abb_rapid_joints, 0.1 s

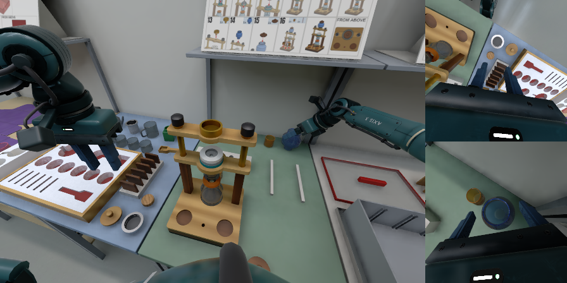R joints 85 36 -95 48 -68 49 -33, 703 -285 871, 47 35 -81, 59 -81 0, 96. L joints 119 69 -96 129 -69 100 -114, 323 263 1024, 0 1 -100, -8 100 1, 38. Torso joints 337. Base. Head 6 39. Camera 115 9 1275, 77 8 -63, 10 -99 0
T_ROB_R: MoveAbsJ [84.8,36.4,-95.4,47.9,-68.5,49.0,-33.1], vmax, fine, tool0;
T_ROB_R: g_MoveTo 96.2;
T_ROB_L: MoveAbsJ [119.0,68.9,-95.6,128.9,-68.7,100.3,-114.1], vmax, fine, tool0;
T_ROB_L: g_MoveTo 37.7;
Set_torso [336.5];
Set_base [0.0,0.0,0.0];
Set_head [6.0,39.1];

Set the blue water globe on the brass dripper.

T_ROB_R: MoveAbsJ [82.0,35.3,-94.8,46.0,-68.0,47.1,-35.1], vmax, fine, tool0;
